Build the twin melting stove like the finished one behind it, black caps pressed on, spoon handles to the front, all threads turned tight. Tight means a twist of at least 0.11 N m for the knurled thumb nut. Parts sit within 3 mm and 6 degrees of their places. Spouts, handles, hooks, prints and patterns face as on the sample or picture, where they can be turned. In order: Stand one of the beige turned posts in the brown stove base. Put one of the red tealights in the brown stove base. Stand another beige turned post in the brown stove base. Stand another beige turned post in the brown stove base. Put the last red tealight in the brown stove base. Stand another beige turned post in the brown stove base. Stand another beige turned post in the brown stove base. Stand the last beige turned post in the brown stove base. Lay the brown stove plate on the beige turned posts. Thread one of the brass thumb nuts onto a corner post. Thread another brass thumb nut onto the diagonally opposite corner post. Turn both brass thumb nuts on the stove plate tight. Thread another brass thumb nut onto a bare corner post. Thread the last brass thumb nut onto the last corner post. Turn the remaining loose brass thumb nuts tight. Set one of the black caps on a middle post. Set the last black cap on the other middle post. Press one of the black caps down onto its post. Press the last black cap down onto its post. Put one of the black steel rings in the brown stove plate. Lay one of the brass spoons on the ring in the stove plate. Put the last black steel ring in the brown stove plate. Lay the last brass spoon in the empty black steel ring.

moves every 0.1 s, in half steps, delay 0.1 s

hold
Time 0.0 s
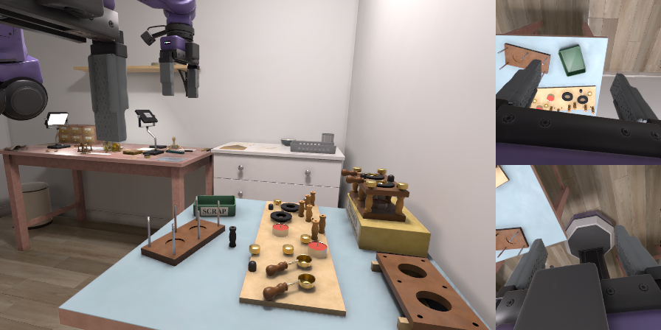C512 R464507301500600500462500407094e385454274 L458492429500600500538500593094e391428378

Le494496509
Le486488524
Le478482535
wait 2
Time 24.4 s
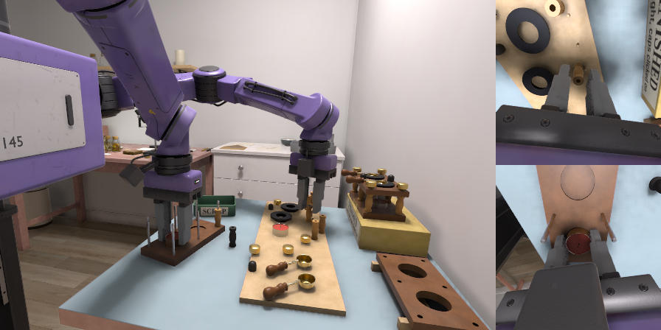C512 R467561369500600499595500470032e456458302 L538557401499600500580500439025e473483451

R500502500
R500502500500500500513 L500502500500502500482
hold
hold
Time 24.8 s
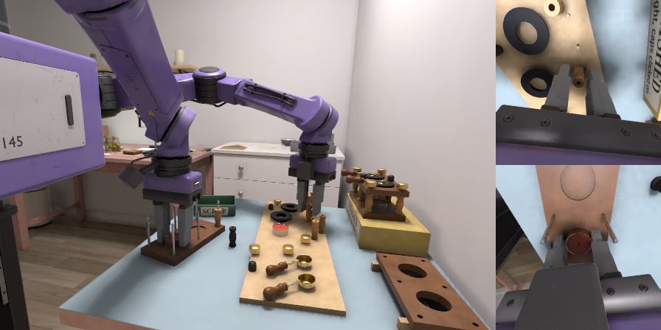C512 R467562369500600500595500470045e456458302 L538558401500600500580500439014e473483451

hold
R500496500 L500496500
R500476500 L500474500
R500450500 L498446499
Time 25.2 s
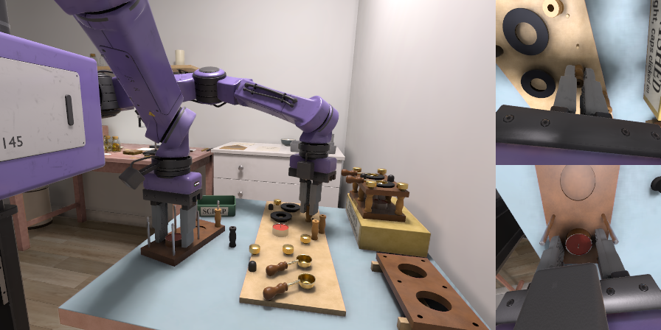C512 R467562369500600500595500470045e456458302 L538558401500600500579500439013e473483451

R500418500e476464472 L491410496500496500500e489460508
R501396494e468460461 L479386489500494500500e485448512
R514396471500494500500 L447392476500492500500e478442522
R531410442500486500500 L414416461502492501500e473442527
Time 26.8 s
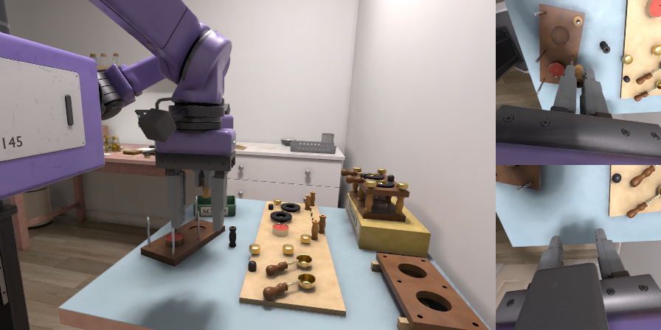C512 R484540339500600500600500491045e444457271 L480536375500600500588500453013e463458454

hold
hold
hold
L501518498
L501536498
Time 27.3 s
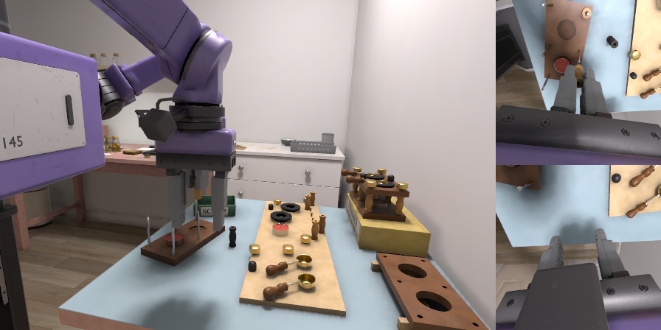C512 R485540339500600500600500491045e444457271 L478536374500600500588500453013e463457453

L501544498
L500546500
L500566500
L498592499e528544485
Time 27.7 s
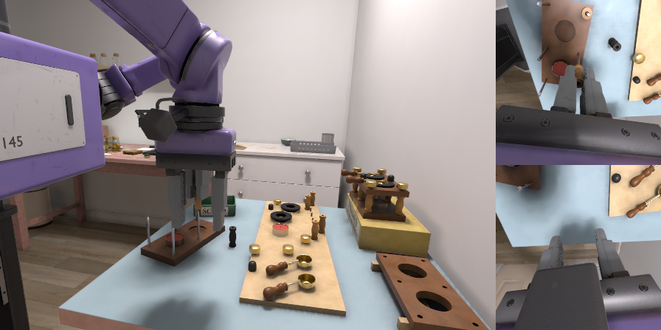C512 R485540339500600500600500491045e444457271 L478542373500600500588500453013e465459451

L497592501e527546487
L500570500500500500513
hold
L500514500
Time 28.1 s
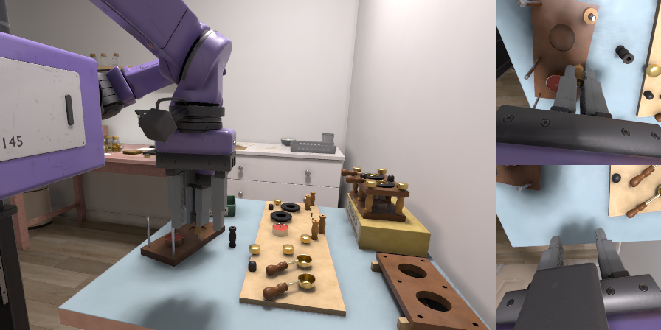C512 R485540339500600500600500491045e444457271 L478555373499600500588501453013e469465449

hold
hold
L500500500
L500494500
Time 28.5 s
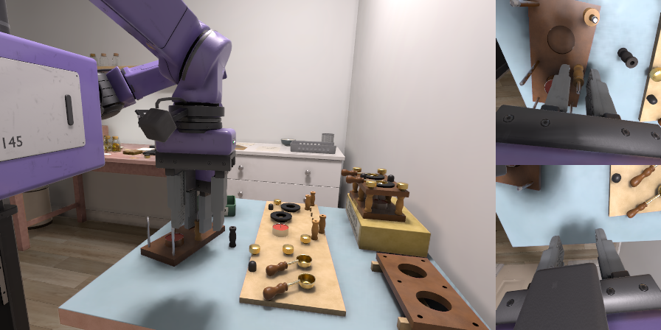C512 R485540339500600500600500491045e444457271 L478557373500600500588501453025e469466449

L500456500
L505418503
L528402521e470464537
R503500504 L557414542e472482551
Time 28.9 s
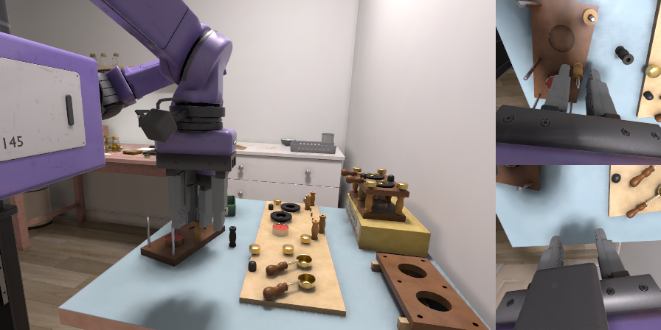C512 R485540339500600500600500491045e444457271 L478552373500600500589500453026e468464450

R517500524 L588446566e479506559
R538502548e535508547 L605472580e486520555
R561502580500502500500e553514578 L615492587e491528549
R577504601e562522600 L617498588e493530541
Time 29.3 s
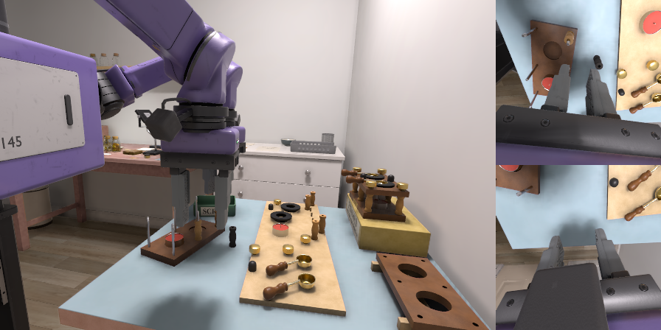C512 R487540341500600500600500491045e446457274 L489541381500600500588500453026e464462458

R587504613e562528618 L617500588e497530532
R590504619501502498500e557534627 L617500588e499530524
R592504620501504498500e550542632 L617500588e504530515
R591506622e540550639 L617502588
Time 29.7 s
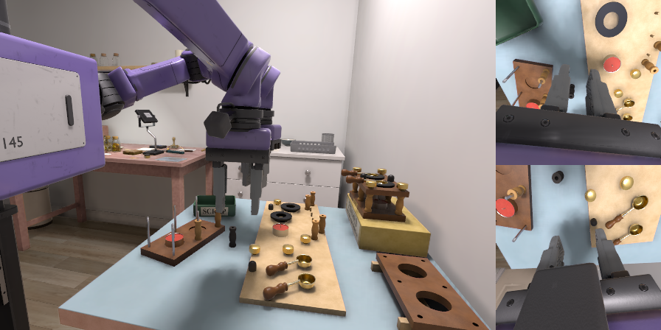C512 R499540357499600499599501489045e456461291 L508540395499600500588501453026e463467464

R590512619e531564643 L617502588
R585520612501502498500e521576645 L615502587
R565532589 L613510583
R544540560 L606520578
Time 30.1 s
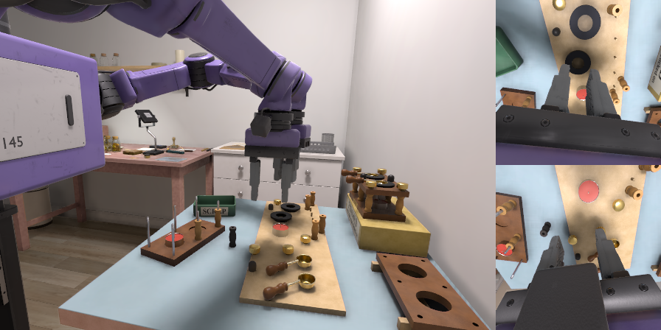C512 R514542376499600499599501488045e461470313 L526541409499600500588501453026e465472464

R523534530 L580534558
R510522512 L553542538
L526536515
hold
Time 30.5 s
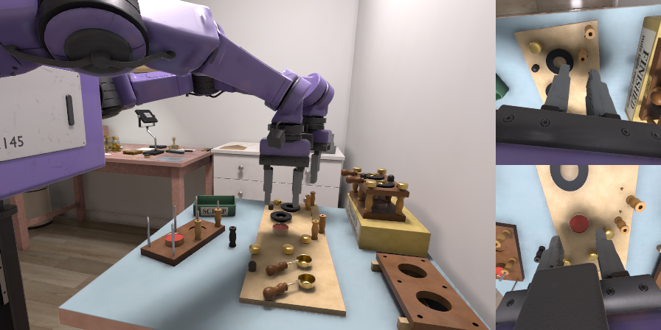C512 R519547384499600500599501487045e462479324 L540545420499600500588501453026e468477461

hold
L500502500501498498500
hold
hold
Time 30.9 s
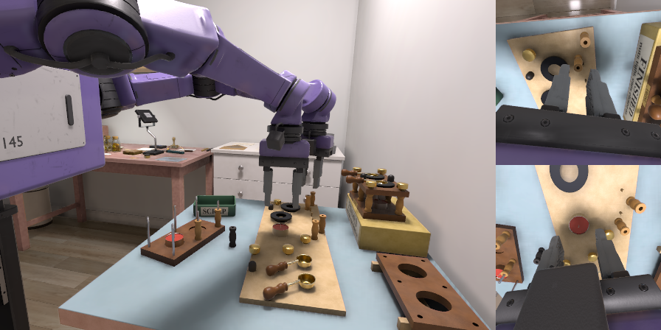C512 R519548384500600500599500487045e462479324 L542548421499600500589501453026e469478460

hold
L498526499
L498550499
L498564499
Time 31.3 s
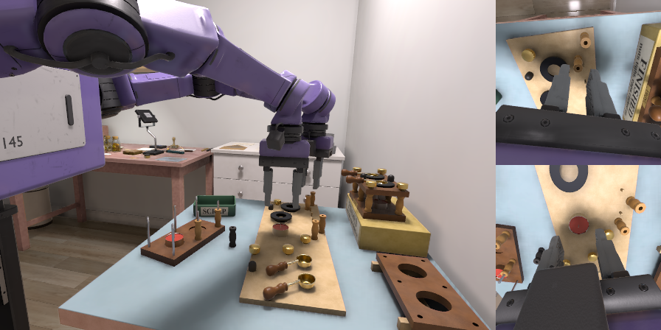C512 R519548384500600500599500487045e462479324 L542548421500600501589500454026e469478460

L500556500e504528500
L500536500
hold
L500506500
